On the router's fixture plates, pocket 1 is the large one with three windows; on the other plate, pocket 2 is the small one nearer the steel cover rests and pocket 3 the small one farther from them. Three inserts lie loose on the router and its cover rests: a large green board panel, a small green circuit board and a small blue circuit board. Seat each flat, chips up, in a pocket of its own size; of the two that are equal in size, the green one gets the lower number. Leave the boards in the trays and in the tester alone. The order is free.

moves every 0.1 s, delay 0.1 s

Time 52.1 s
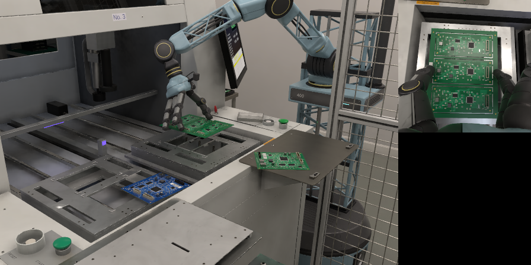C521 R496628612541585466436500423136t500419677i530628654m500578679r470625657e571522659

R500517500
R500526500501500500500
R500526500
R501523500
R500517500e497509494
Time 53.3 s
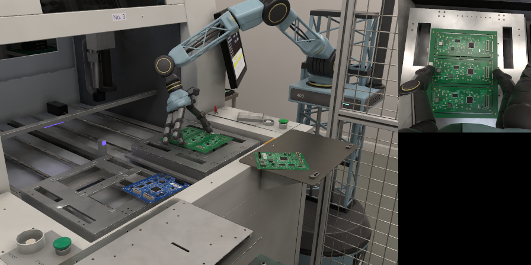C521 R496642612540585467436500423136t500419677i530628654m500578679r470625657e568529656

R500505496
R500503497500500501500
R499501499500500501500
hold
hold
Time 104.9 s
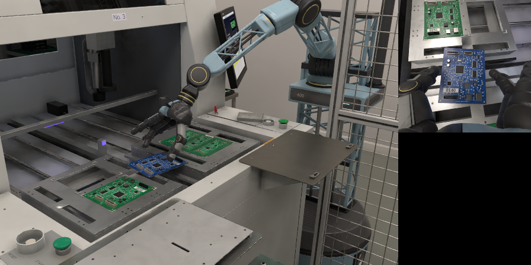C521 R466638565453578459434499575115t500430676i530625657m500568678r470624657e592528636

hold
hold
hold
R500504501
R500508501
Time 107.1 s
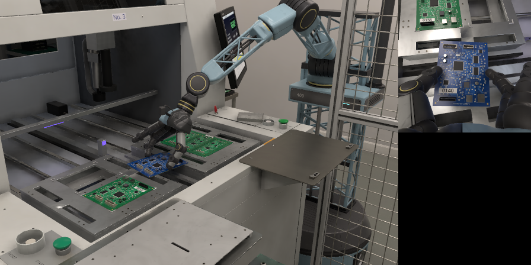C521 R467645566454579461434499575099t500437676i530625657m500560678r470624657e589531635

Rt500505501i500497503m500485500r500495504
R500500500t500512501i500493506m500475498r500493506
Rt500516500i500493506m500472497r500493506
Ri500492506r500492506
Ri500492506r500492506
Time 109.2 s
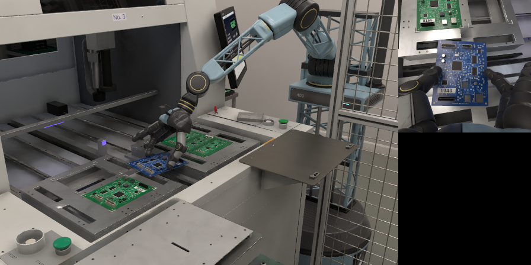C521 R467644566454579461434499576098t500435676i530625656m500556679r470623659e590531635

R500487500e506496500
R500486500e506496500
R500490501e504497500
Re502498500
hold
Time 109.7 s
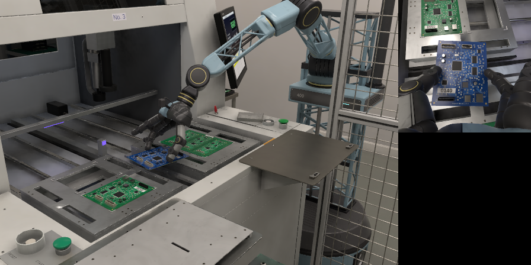C521 R467639566454579461434499576098t500435676i530625656m500556679r470623659e592529635

hold
R496493498499499501500
R491487496498499503500
R481485493496498504500
R473488489495498504500
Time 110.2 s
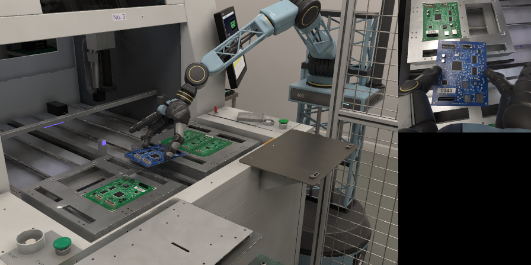C521 R464636565452578459434499575098t500435676i530625656m500556679r470623659e591529636

R462490486494497505500
R457492482494496506500
R453494482493496507500
R452496481492497507500e462533510
R453497482492497507500e463536510
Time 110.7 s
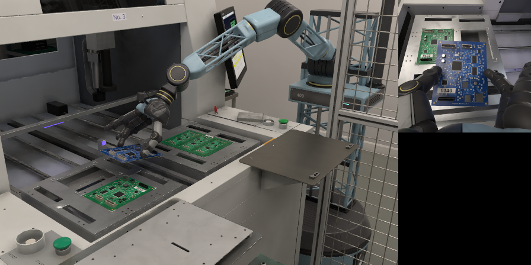C521 R444631556448569449429499571098t500435676i530625656m500556679r470623659e577538640

R456498482492497507500e464539511
R459499484492497507500e466540512
R463501486493497506500
R467502487494497505500
R471504489494498504500
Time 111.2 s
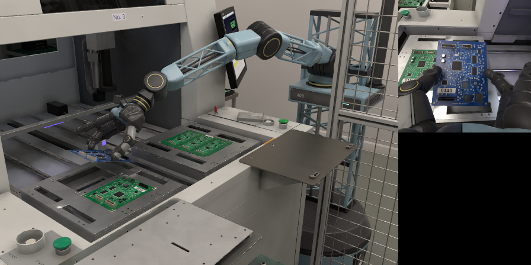C521 R423631547445557439426499567098t500435676i530625656m500556679r470623659e560559643

R475506491495498504500
R481508493496499504500
R488509495496499503500
R493509497
R496505499498499501500
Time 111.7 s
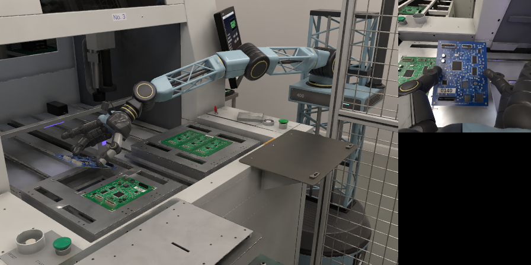C521 R414635544444551435424500565098t500435676i530625656m500556679r470623659e551580648

hold
R500499499499500501500
hold
hold
hold
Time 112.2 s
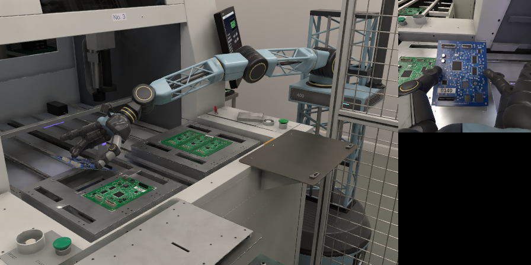C521 R413636543444549434424500565098t500435676i530625656m500556679r470623659e550583649

hold
R501501500
R501503499499499501500
R501504498
R500504499499499501500
R500506500
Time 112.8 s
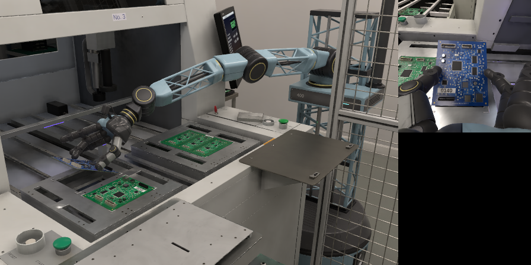C521 R413637543444548433423500564098t500435676i530625656m500556679r470623659e549583649

R500508501
R500511500
R500511500
R500511500
R499509501
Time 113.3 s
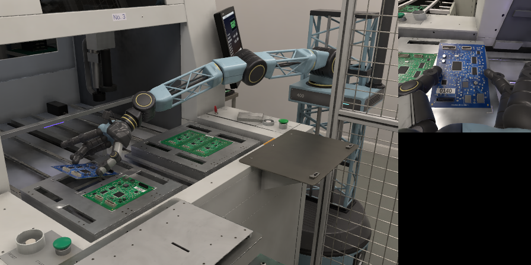C521 R413642543444548432423500564098t500435676i530625656m500556679r470623659e549586649

R500508500
R500507500
R500506500
R500505500
hold
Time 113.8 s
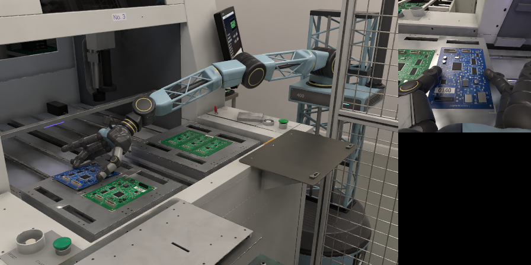C521 R413646543444548432423500564098t500435676i530625656m500556679r470623659e548589650

hold
hold
hold
hold
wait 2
R500499500501500499500
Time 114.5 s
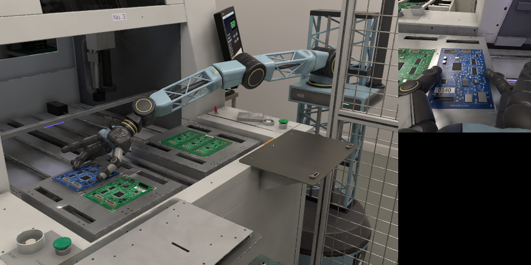C521 R413646543444548432423500564098t500435676i530625656m500556679r470623659e548590650

R501499500502501499500
R501500500
R500501500
R499502501500500500500
R499503501
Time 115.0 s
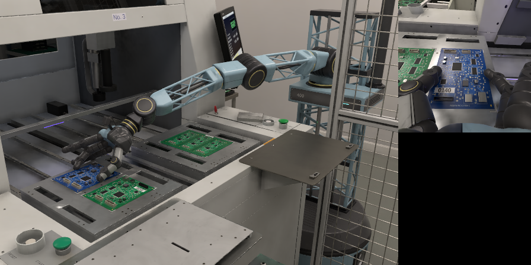C521 R413647543444549434424499564098t500435676i530625656m500556679r470623659e549590649

hold
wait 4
R500502500t500509500m500487499r500502498
Rt500501500i500501500m500501500r500501500
Rt500499500
Rm500501500
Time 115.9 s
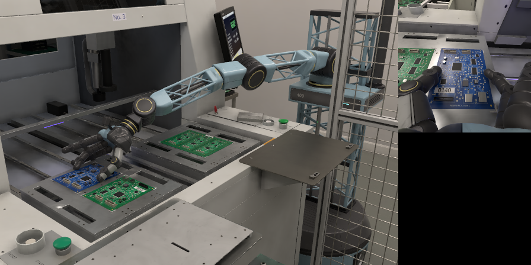C521 R413647543444549434424500564098t500435676i530625656m500556679r470623659e548591649

Rt500498500m500502500r500499501
Rt500498500r500497503
Rt500494500m500507500r500498502
Rt500491499i500499501m500513499r500502499
Rt500491499m500515499r500503497
Rt500492499m500508499
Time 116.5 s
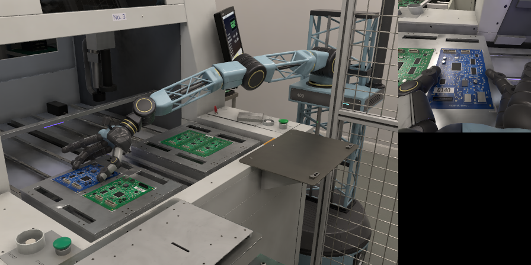C521 R413647543444549434424500565107t500431676i530626656m500562679r470622660e548591649

Rm500501500r500501499
Rr500505496
Rr500505496
Rt500497499r500503497
R501501500t500498499m500499500
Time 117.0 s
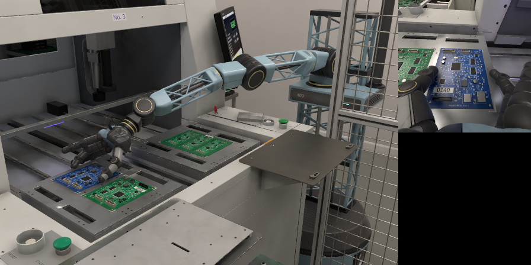C521 R413647543444549434424500565119t500426676i530625657m500569678r470624657e548591649

R501500500t500499500r500501499
Rr500503497
Rt500501500
hold
Rt500501500
R500500500t500501500
R500501500
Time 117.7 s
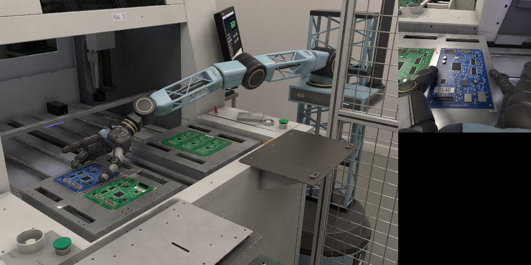C521 R413646543444549434424500564118t500427675i530625657m500568678r470623659e549590649

R500502500
R500503500t500501501
Rt500502501
hold
R499502500501500500500
hold
Rt500502500
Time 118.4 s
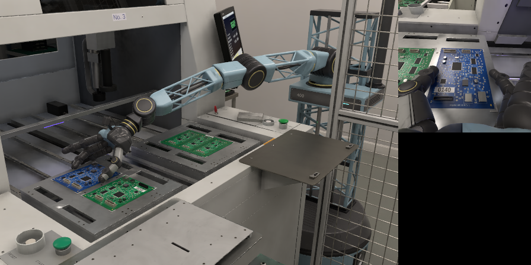C521 R413647543444550433423500564118t500428676i530625657m500568678r470623659e548591649

hold
Rt500504500m500496500r500502498
Rt500507500m500493500
Rt500511500m500490500
Rt500512500m500489500
Rm500488500
Rt500500501m500499500
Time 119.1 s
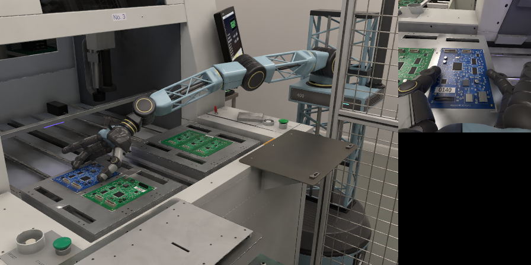C521 R413647543444550434423500564103t500434675i530625657m500560678r470622660e548591649

Rt500503501i500498502m500491500r500501499
Rt500511501i500494505m500480499r500498502
Rt500521500i500493506m500469496r500494505
Ri500492506r500492506
Ri500492506r500492506
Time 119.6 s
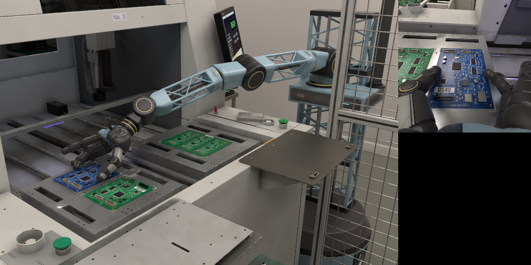C521 R413647543444550434424500564098t500434676i530620661m500556678r470619662e548591649

Ri500492506r500493505
Ri500492505r500493505
Ri500492505r500494504
Ri500492505r500496503
Ri500510493r500510493
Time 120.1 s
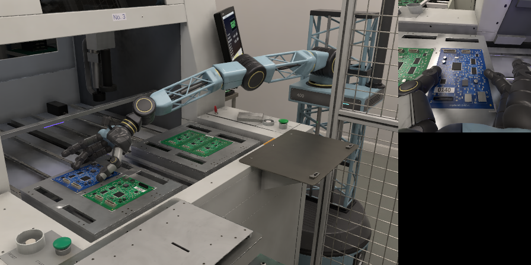C521 R413647543444550434424500565098t500434676i530608670m500555678r470611669e548591649

Ri500510493r500510493
Ri500510493r500509493
Ri500509493r500509493
Ri500509492r500507494
Ri500509493
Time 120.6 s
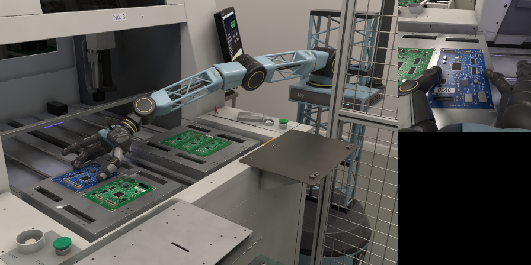C521 R413647543444550434424500565098t500434676i530617663m500556678r470621661e548591649

Rr500502498
hold
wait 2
R501501499
R501499499
R501498499
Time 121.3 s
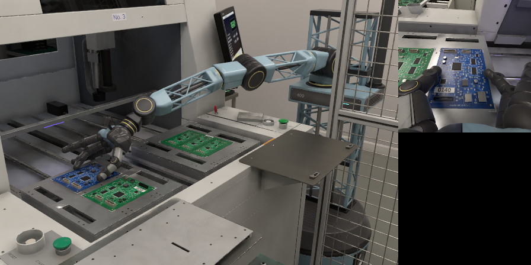C521 R413647543444550434424500565098t500434676i530626656m500556678r470625657e548591649

R500497500
hold
hold
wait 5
R500500501
hold
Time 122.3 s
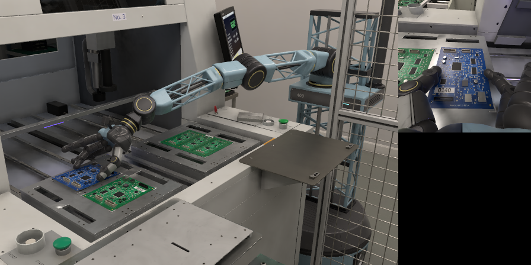C521 R413646543444550434424500564098t500434676i530626656m500556678r470625657e548590649

R500501501499500500500
R500502501
R500503501
R500503500
hold
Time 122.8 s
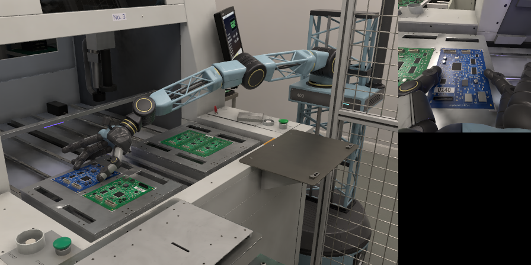C521 R413647543444549433424500564098t500434676i530626656m500556678r470625657e548590649

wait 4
Rt500511501m500485499r500499501
R500501500t500501500m500500501r500501500
Rt500499500m500501500
hold
Rt500498500m500502500
Rt500497500
Rt500494500m500507500
Rt500491499m500514499
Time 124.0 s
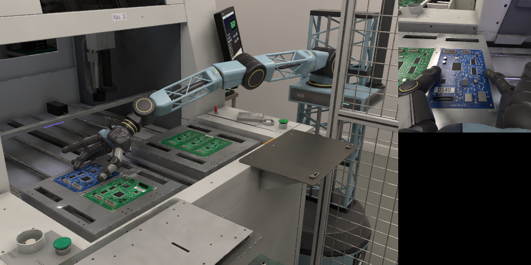C521 R413647543444549433424500564100t500433676i530626656m500556678r470625657e548590649

Rt500491499i500499501m500516499r500499500
Rt500493499m500513499
Rm500508499r500501499
Rr500503497
Rt500499500m500501500r500503497
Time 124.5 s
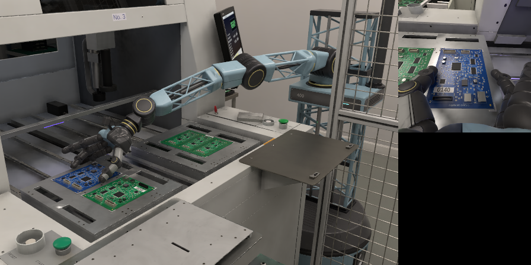C521 R413647543444549433424500564125t500425675i530625657m500573678r470620661e548590649

Rm500499500r500505496
R500500500t500501500m500497501r500503497
R500499500m500496501
Rt500502500m500495501r500504496
Rm500496500r500503497
Rt500502500m500497500
